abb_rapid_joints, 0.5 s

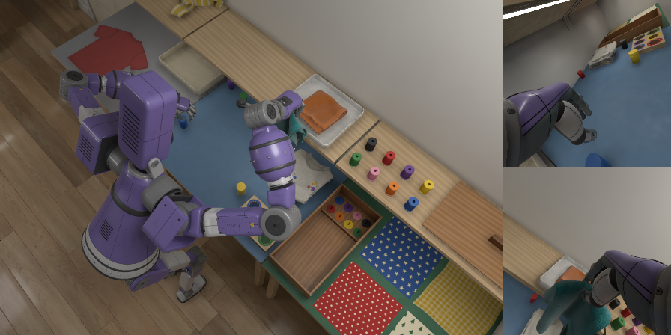R joints 150 53 -77 107 80 -89 50, 510 -193 1316, 28 2 -96, 96 5 28, 7, tips 12 39 123, 21 60 124, 4 61 125, -12 57 122. L joints 84 86 -86 111 111 -25 -46, 427 300 858, 9 -10 -99, -66 73 -14, 28, tips 15 -26 124, 21 -68 126, 4 -69 125, -13 -69 122. Torso joints 431. Base. Camera -102 -640 2353, 33 33 -88, 72 -70 1
T_ROB_R: MoveAbsJ [149.9,53.4,-77.3,106.8,80.0,-88.5,50.3], vmax, fine, tool0;
T_ROB_R: g_MoveTo 6.6;
T_ROB_R: Set_thumb [11.5,38.7,122.5];
T_ROB_R: Set_index [20.7,59.6,124.4];
T_ROB_R: Set_middle [3.8,61.0,125.1];
T_ROB_R: Set_ring [-12.2,57.4,122.0];
T_ROB_L: MoveAbsJ [83.5,85.7,-86.2,110.6,110.9,-25.2,-46.0], vmax, fine, tool0;
T_ROB_L: g_MoveTo 27.8;
T_ROB_L: Set_thumb [14.8,-25.5,124.5];
T_ROB_L: Set_index [21.0,-68.0,125.6];
T_ROB_L: Set_middle [4.4,-68.7,125.3];
T_ROB_L: Set_ring [-12.5,-68.7,121.8];
Set_torso [430.6];
Set_base [0.0,0.0,0.0];

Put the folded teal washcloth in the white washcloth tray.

T_ROB_R: MoveAbsJ [148.4,53.6,-77.9,107.1,78.5,-87.3,50.8], vmax, fine, tool0;
T_ROB_R: g_MoveTo 0.0;
T_ROB_R: Set_thumb [16.1,49.8,118.6];
T_ROB_R: Set_index [20.2,53.2,122.3];
T_ROB_R: Set_middle [3.9,57.3,123.7];
T_ROB_R: Set_ring [-12.1,57.5,121.7];
T_ROB_L: g_MoveTo 28.1;
T_ROB_L: Set_thumb [14.7,-24.8,124.7];
T_ROB_L: Set_middle [4.4,-68.8,125.3];
T_ROB_L: Set_ring [-12.5,-68.3,121.4];
Set_base [0.0,-0.1,0.0];
